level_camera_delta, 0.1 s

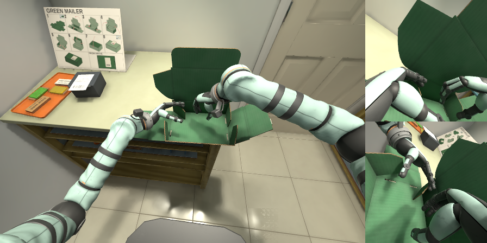R 68 427 364, 5 100 -4, -69 6 72, 36, tips 13 16 104, 18 65 105, 3 63 105. L -15 422 372, 99 9 -8, -7 -14 -99, 79, tips 13 7 104, 18 -86 105, 7 -84 105. Base. Head 7 43. Camera 1329, -2 79 61, 100 2 0

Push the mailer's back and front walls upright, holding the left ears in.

R505451516511503511499t500500500i500498500m500500500 L500508501496500500501t500499500i500501499m487495498 B500500500
